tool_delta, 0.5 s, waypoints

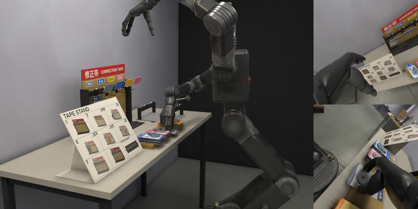R 73 508 1852, 0 100 0, -29 0 -96, 53, tips 15 10 125, 24 79 126, 7 77 126, -10 40 66, -21 39 60. L -74 -25 1453, 0 100 0, 97 0 -26, 96, tips 15 12 123, 21 -106 124, 4 -106 125, -13 -107 122, -28 -104 102. Base. Camera 542, 0 19 98, 100 1 0

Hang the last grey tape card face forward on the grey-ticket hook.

R500500488500500500482t501528495i499486497m499487496r500500495l501500497 L500499500500500500500 B500500500
